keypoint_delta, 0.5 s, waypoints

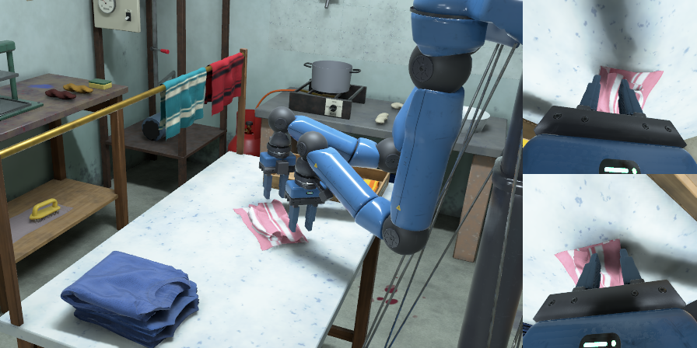R 72 713 1534, -4 100 -1, 94 4 33, 37. L 136 712 1340, -5 100 3, -95 -4 -30, 34. Base. Camera 759, 2 39 92, 100 -5 0

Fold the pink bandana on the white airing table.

R501533500508502504508498504 L500534505512503495512499495 B500500500
